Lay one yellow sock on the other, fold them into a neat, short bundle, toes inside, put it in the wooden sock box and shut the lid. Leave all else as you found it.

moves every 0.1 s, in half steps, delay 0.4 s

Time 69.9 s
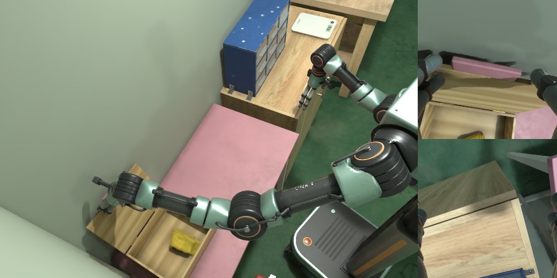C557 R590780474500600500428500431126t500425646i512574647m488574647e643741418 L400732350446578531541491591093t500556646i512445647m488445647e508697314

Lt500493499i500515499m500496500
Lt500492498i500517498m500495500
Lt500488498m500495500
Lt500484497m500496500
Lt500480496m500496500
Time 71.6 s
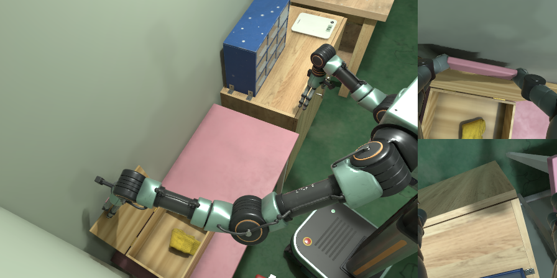C557 R590780474500600500428500431126t500425646i512574647m488574647e643741418 L404730348450582528539493592075t500535645i512455648m488430648e509697310

L580516454481500467500
L578524455481500467500
L579536452481500467500
L581544451482500469500
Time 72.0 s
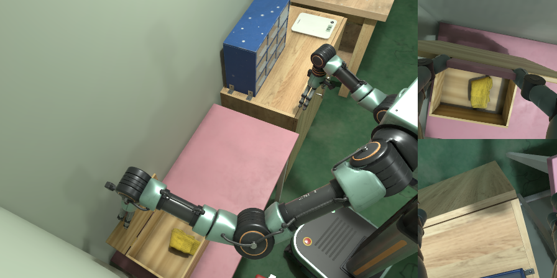C557 R590780474500600500428500431126t500425646i512574647m488574647e643741418 L420729338468593516537496593075t500535645i512454648m488430648e511696301

L579556452484500472500
L573562457486500476500
L567570460486500476500
L562578463487500478500
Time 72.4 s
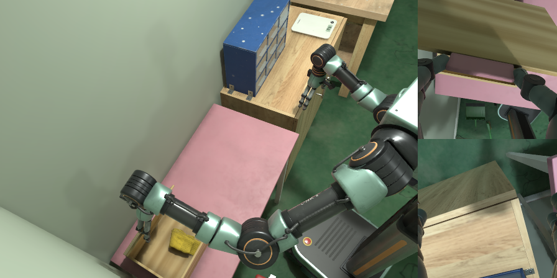C557 R590780474500600500428500431126t500425646i512574647m488574647e643741418 L438735328493600502537501593075t500534645i512454648m488430648e513696295

L554584469490500485500
L547586474494500492500
L539584479
L531580482
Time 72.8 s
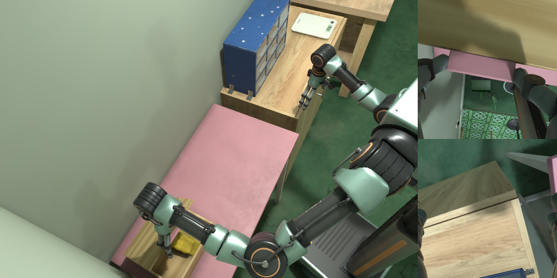C557 R590780474500600500428500431126t500425646i512574647m488574647e643741418 L453749318511599491538504592075t500534645i512454648m488430648e517697288

L523564488
L516550492
L511538495
L507530496
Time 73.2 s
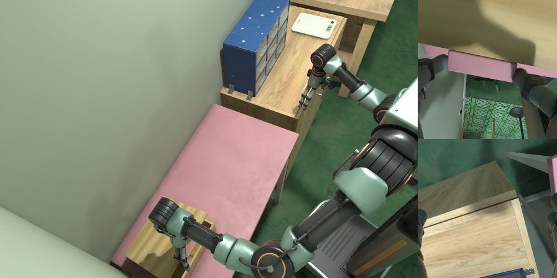C557 R590780474500600500428500431126t500425646i512574647m488574647e643741418 L462768313519597486539506592075t500534645i512454648m488430648e523703286

L506520499
L506514499
L504510498501500502500
L504508498
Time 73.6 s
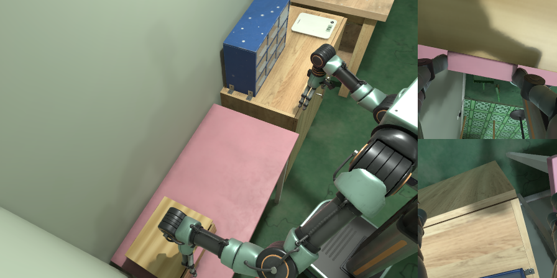C557 R590780474500600500428500431126t500425646i512574647m488574647e643741418 L465780311519597486539506592075t500534645i512454648m488430648e526708286

L504506498
L504504498
L504502498
L504502498
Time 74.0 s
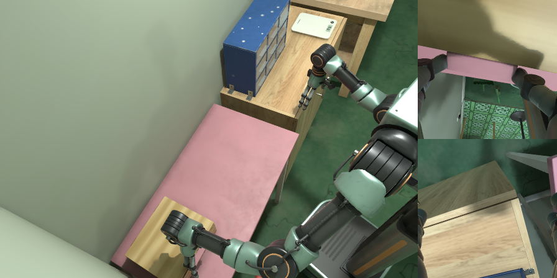C557 R590780474500600500428500431126t500425646i512574647m488574647e643741418 L466785311519597486539506592075t500534645i512453648m488430648e526710288

L504504500
L504504500
L504502498
L504502498
